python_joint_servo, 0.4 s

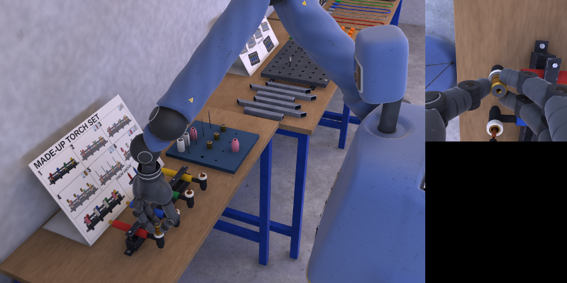R joints 145 -14 -122 103 -30 41 -149, 548 304 89, 0 0 -100, 100 8 0, 8, tips 0 -16 176, 15 13 178, -15 14 178. Torso joints 506. Base. Camera -79 963 998, 45 -68 -58, -86 -52 -5
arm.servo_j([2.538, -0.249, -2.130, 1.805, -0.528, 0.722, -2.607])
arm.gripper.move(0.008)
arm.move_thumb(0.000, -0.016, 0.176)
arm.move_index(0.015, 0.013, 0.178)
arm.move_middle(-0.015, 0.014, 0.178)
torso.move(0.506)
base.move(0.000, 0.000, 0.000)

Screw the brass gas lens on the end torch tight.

arm.servo_j([2.446, -0.210, -2.035, 1.787, -0.717, 0.691, -1.962])
arm.gripper.move(0.000)
arm.move_thumb(0.000, -0.005, 0.171)
arm.move_index(0.015, 0.004, 0.174)
arm.move_middle(-0.015, 0.004, 0.174)
